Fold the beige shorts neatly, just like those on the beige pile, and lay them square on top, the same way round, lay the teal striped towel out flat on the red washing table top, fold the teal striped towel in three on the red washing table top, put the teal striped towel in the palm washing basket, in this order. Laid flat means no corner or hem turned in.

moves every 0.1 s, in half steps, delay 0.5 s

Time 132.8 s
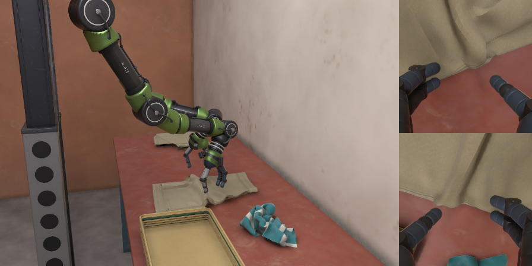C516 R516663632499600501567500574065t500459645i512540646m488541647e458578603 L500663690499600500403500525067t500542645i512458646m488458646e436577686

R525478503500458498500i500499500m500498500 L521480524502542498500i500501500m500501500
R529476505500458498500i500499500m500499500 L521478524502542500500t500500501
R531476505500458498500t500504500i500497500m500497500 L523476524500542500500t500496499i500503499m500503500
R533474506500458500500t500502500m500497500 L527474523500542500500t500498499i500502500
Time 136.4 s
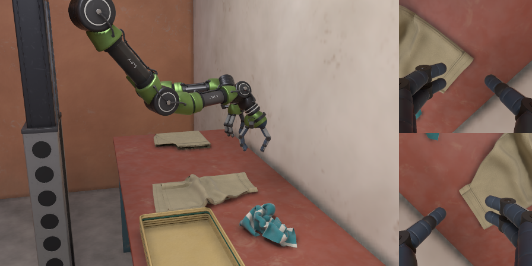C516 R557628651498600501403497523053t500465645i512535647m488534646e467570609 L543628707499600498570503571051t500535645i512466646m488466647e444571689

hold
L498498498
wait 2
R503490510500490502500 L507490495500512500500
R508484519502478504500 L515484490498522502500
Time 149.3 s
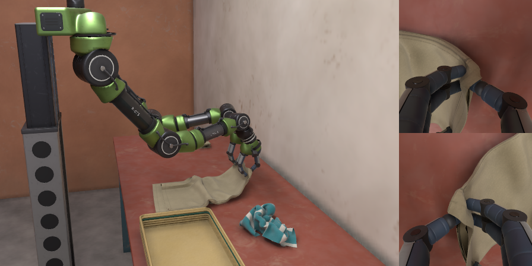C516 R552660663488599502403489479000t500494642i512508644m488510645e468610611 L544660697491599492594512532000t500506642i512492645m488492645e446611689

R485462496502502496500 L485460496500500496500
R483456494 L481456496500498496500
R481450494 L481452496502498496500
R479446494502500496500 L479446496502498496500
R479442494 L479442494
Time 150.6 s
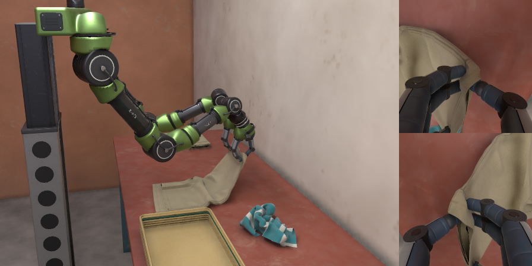C516 R545641661494600504402495480000t500494642i512508644m488509645e464614610 L538641695497600493594505535000t500506642i512492645m488492645e442615688

R477436493500502496500 L477436495502498496500
R479438494500502496500 L477438495502498496500
R479442494500500496500 L479442494
R481446494502500496500t500516492 L479446494502498498500
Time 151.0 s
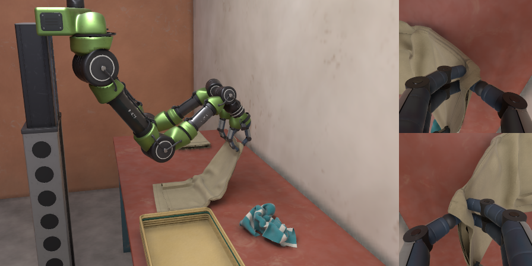C516 R541628660497600505402498481000t500494642i512508644m488509645e463614610 L533628694500600494593502536000t500506642i512492645m488492645e441615687

R481452494 L481452496502498498500
R483456494502500496500 L483456496502498496500
R485462496 L486462498
R487468495i500487494 L488468497
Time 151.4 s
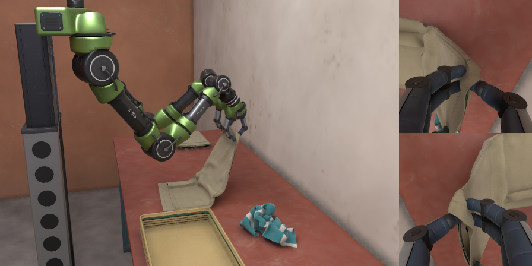C516 R537617659500600505402501481000t500494642i512508644m488509645e464613612 L529617693504600495593499537000t500506642i512492645m488492645e443614687

R492478497 L490478499
L494490499
hold
hold
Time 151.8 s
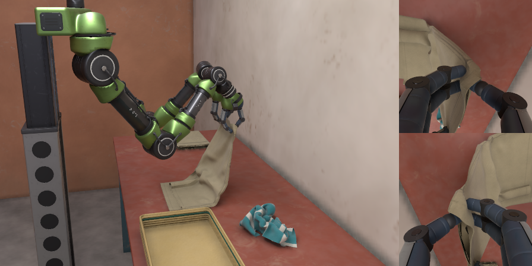C516 R535610658502600506402504481000t500494642i512508645m488509645e464612613 L527609692505600496592497538000t500506642i512492645m488492645e444613686

hold
hold
hold
hold
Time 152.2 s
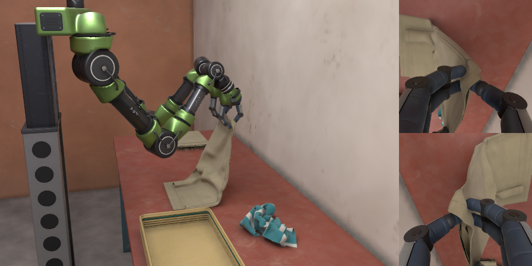C516 R533605658503600507402504481000t500494642i512508645m488509645e465611614 L525605692506600496592496538000t500506642i512492645m488492645e445612686

hold
R498496498 L498494500
R498486498e502488500 L498486500e502488500
R498474498e500474500 L498474500e502474500
R498460498e500460500 L498460500e500462500
R498450498e502452502 L496450498e502452500
R498440498e504446504 L496440498e506446501
R498436498e507444505 L498436500e508444501
R498440498e504446504 L498440500e506446501
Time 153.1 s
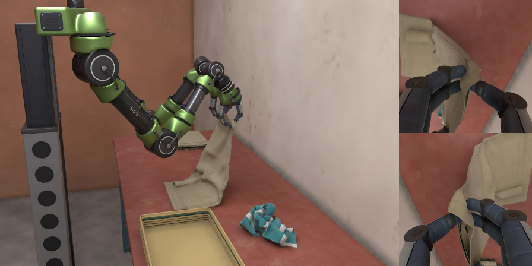C516 R533605658503600506402504481000t500494642i512508645m488509645e465611614 L525605692506600496592496538000t500506642i512492645m488492645e445612686

R498444498e502448502 L498446500e504448502
R498450498e500450500 L498450500e500450500
R498450498e500450500 L498450500e500450500
R498448498e500450500 L498448498e500450500
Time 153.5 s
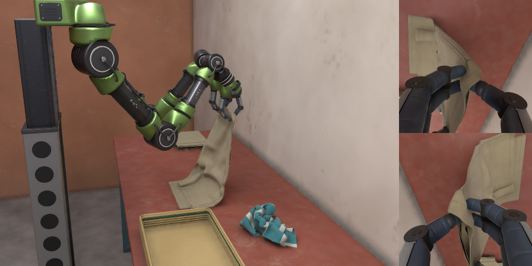C516 R533595658503600506402504481000t500494642i512508645m488509645e466600614 L525595692506600496592496538000t500506642i512492645m488492645e446601686

R498446498e502448502 L498446498e502448500
R498448498e502450500 L498448498e500450500
R498448498e502450500 L498450500e500450500
R498448498e500450500 L496450500e500450500
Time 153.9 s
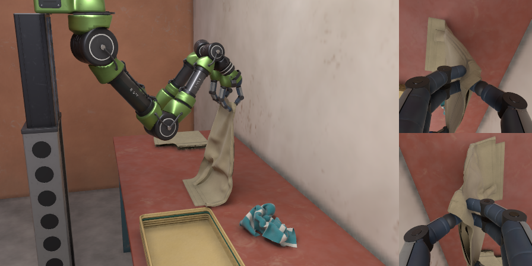C516 R533587658503600506402504481000t500494642i512508645m488509645e466593615 L525587692506600496592496538000t500506642i512492645m488492645e446594686

R498448498e500448500 L496448500e500450500
R498448498e502448500 L496446500e502448500
R498448498e502448500 L498446498e502448500
R498446498e502448502 L498446498e502448500
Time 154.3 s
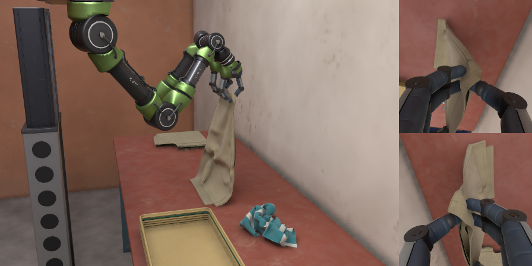C516 R534577658503600506402504481000t500494642i512508645m488509645e466582615 L525576692506600496592496538000t500506642i512492645m488492645e446583686

R498448498e502448500 L498448498e500450500
R498448496e500450500 L498450500e500450500
R496454498e498452498 L498456500e496452500
R496464498e496458496 L496464500e494458501
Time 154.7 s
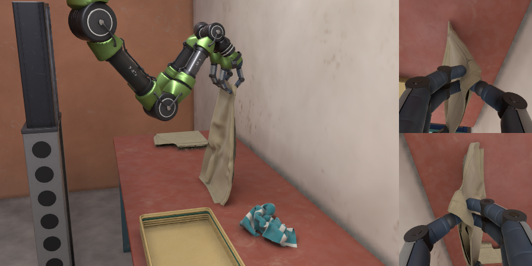C516 R534568658503600506402504481000t500494642i512508645m488509645e466573615 L525567692506600496592496538000t500506642i512492645m488492645e446574686

R496478498e498472498 L496476500e496472500
hold
hold
R500496498
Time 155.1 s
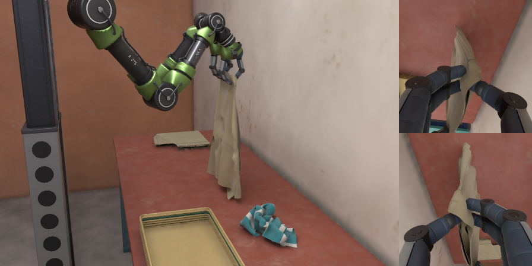C516 R534559658503600506402504481000t500494642i512508645m488509645e465564614 L525558692506600496592496538000t500506642i512492645m488492645e446565686

hold
hold
L496498498
hold
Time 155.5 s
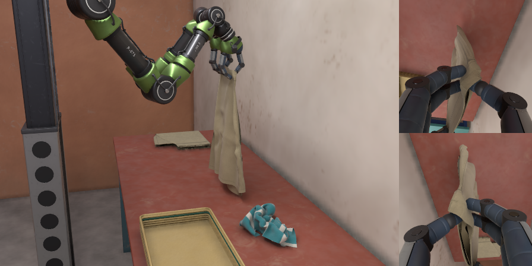C516 R533555658503600506402504481000t500494642i512508645m488509645e465561614 L525555692506600496592496538000t500506642i512492645m488492645e445562686

hold
hold
hold
hold
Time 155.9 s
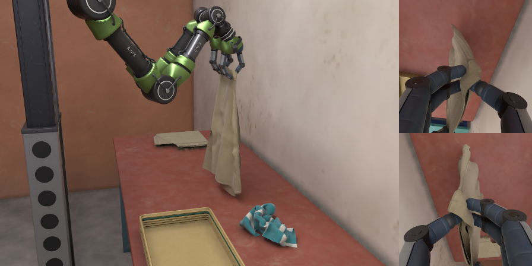C516 R534555658503600506402504481000t500494642i512508645m488509645e465561614 L525555692506600496592496538000t500506642i512492645m488492645e445562686

hold
hold
hold
hold
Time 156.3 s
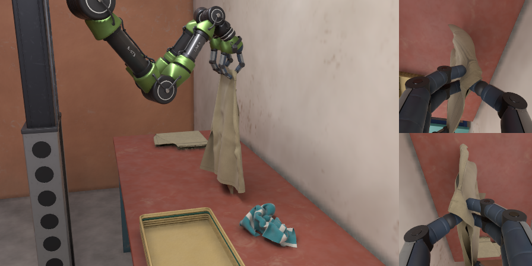C516 R534555658503600506402504481000t500494642i512508645m488509645e465561614 L525555692506600496592496538000t500506642i512492645m488492645e445562686

hold
hold
hold
hold
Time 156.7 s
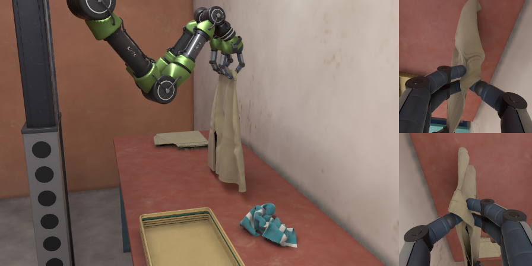C516 R534555658503600506402504481000t500494642i512508645m488509645e465561614 L525555692506600496592496538000t500506642i512492645m488492645e445562686

hold
hold
hold
hold
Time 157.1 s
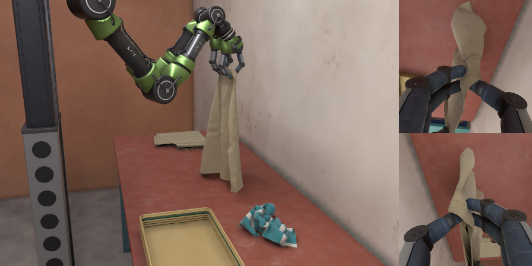C516 R534555658503600506402504481000t500494642i512508645m488509645e465561614 L525555692506600496592496538000t500506642i512492645m488492645e445562686

hold
hold
hold
hold
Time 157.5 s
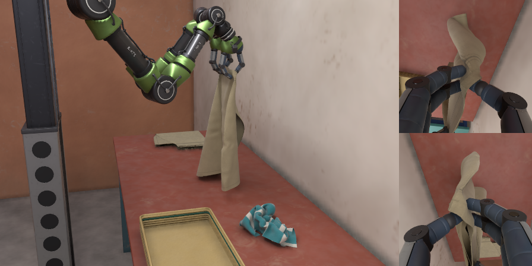C516 R534555658503600506402504481000t500494642i512508645m488509645e465561614 L525555692506600496592496538000t500506642i512492645m488492645e445562686

hold
hold
hold
hold
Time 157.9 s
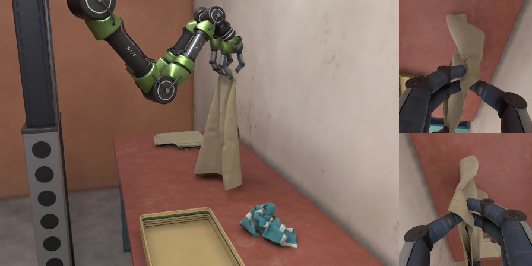C516 R534555658503600506402504481000t500494642i512508645m488509645e465561614 L525555692506600496592496538000t500506642i512492645m488492645e445562686

hold
hold
hold
hold
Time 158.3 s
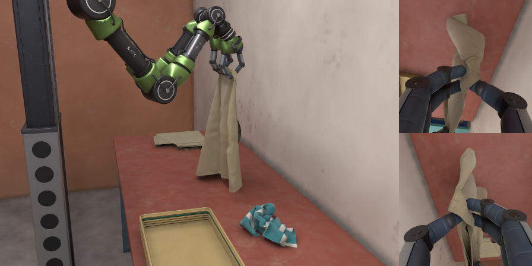C516 R534555658503600506402504481000t500494642i512508645m488509645e465561614 L525555692506600496592496538000t500506642i512492645m488492645e445562686

hold
hold
hold
hold
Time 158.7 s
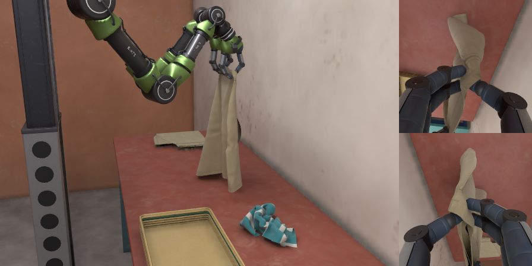C516 R534555658503600506402504481000t500494642i512508645m488509645e465561614 L525555692506600496592496538000t500506642i512492645m488492645e445562686

hold
hold
hold
hold
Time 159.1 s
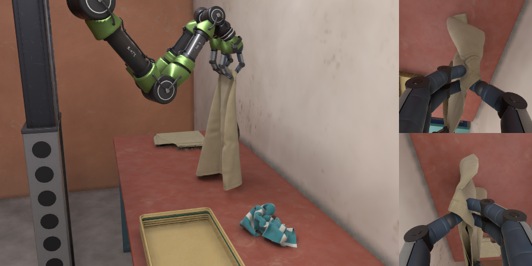C516 R534555658503600506402504481000t500494642i512508645m488509645e465561614 L525555692506600496592496538000t500506642i512492645m488492645e445562686

hold
hold
hold
hold
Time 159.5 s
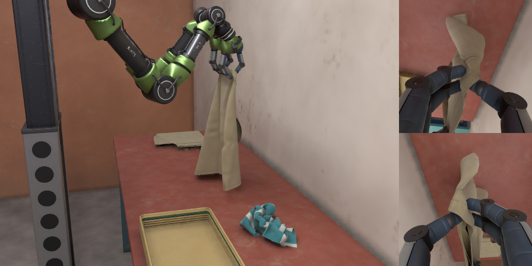C516 R534555658503600506402504481000t500494642i512508645m488509645e465561614 L525555692506600496592496538000t500506642i512492645m488492645e445562686

hold
hold
hold
hold
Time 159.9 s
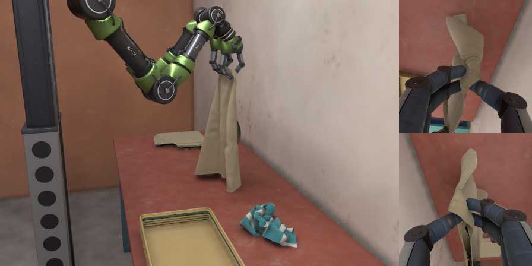C516 R534555658503600506402504481000t500494642i512508645m488509645e465561614 L525555692506600496592496538000t500506642i512492645m488492645e445562686

hold
hold
hold
hold
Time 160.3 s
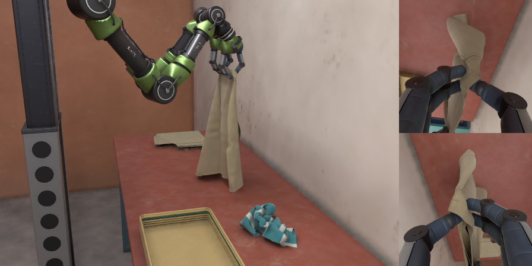C516 R534555658503600506402504481000t500494642i512508645m488509645e465561614 L525555692506600496592496538000t500506642i512492645m488492645e445562686

hold
hold
hold
hold
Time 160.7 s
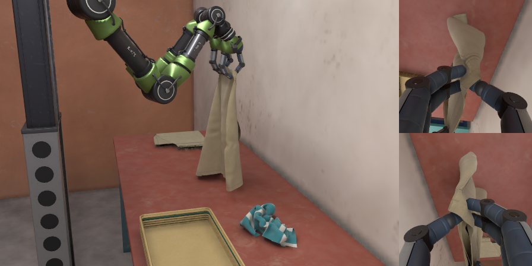C516 R534555658503600506402504481000t500494642i512508645m488509645e465561614 L525555692506600496592496538000t500506642i512492645m488492645e445562686

hold
hold
hold
hold
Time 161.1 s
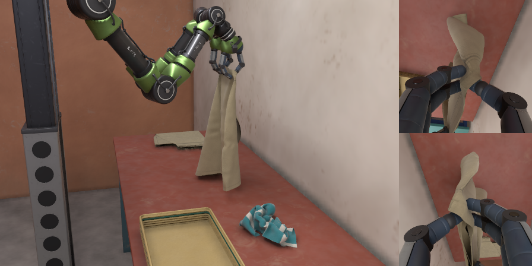C516 R534555658503600506402504481000t500494642i512508645m488509645e465561614 L525555692506600496592496538000t500506642i512492645m488492645e445562686

hold
hold
hold
hold
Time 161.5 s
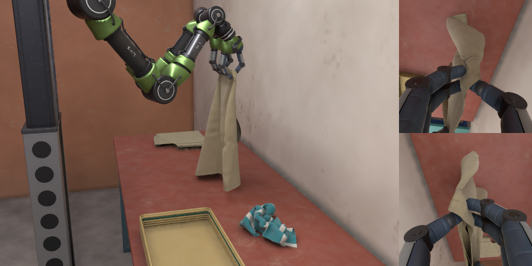C516 R534555658503600506402504481000t500494642i512508645m488509645e465561614 L525555692506600496592496538000t500506642i512492645m488492645e445562686

hold
hold
hold
hold
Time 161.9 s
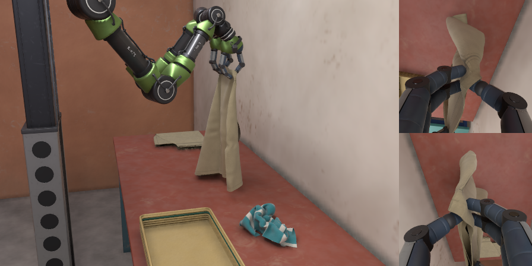C516 R534555658503600506402504481000t500494642i512508645m488509645e465561614 L525555692506600496592496538000t500506642i512492645m488492645e445562686

hold
hold
hold
hold
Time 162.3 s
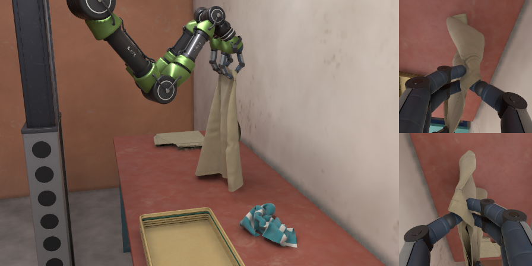C516 R534555658503600506402504481000t500494642i512508645m488509645e465561614 L525555692506600496592496538000t500506642i512492645m488492645e445562686

hold
hold
hold
hold
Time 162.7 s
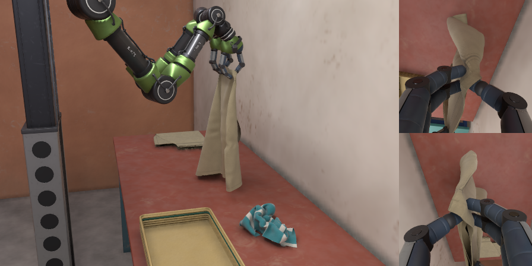C516 R534555658503600506402504481000t500494642i512508645m488509645e465561614 L525555692506600496592496538000t500506642i512492645m488492645e445562686

hold
hold
hold
hold
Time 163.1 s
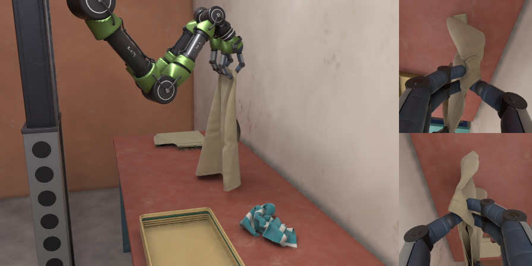C516 R534555658503600506402504481000t500494642i512508645m488509645e465561614 L525555692506600496592496538000t500506642i512492645m488492645e445562686

hold
hold
hold
hold
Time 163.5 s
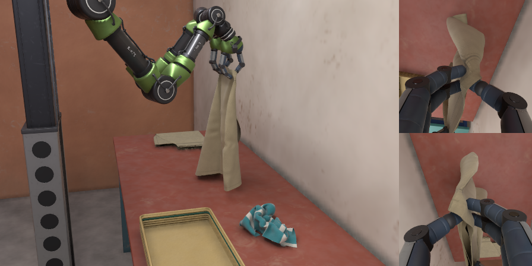C516 R534555658503600506402504481000t500494642i512508645m488509645e465561614 L525555692506600496592496538000t500506642i512492645m488492645e445562686

hold
hold
hold
R496504498504502500500
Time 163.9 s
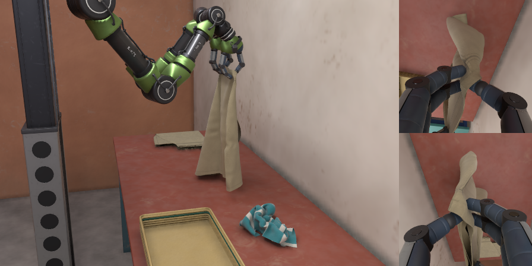C516 R534555658503600506402504481000t500494642i512508645m488509645e465561614 L525555692506600496592496538000t500506642i512492645m488492645e445562686

R496510498510502501500
R498518496517500504500
R498522496521500506500
R498526498523500505500
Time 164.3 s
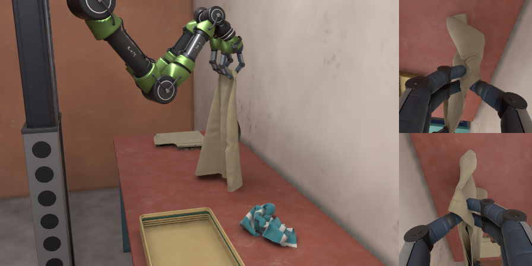C516 R534555658503600506402504481000t500494642i512508645m488509645e465561614 L525555692506600496592496538000t500506642i512492645m488492645e445562686

R496530500525500505500
R496532502527500507500
R496534502529500507500
R494536505531500509500
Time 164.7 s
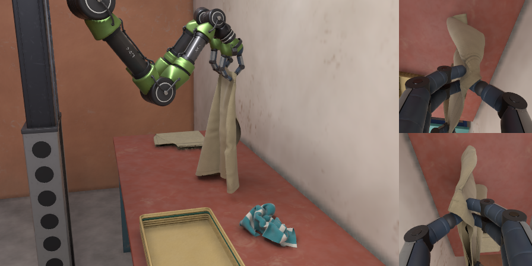C516 R534558658501599515402504482000t500494642i512508645m488509645e464563611 L525555692506600496592496538000t500506642i512492645m488492645e445562686

R495536507531500509500
R495536509531500509500
R493534511531500507500
R493532513531500507500
